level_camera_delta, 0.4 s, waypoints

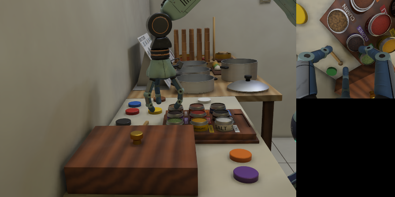R 31 279 916, 0 100 0, 23 0 -97, 75, tips 0 -46 147, 39 23 147, -39 23 147. Base. Camera 367, -2 27 96, 100 6 0

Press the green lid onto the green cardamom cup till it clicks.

R362517462500484501501t500500500i500500500m501500500 B500500500
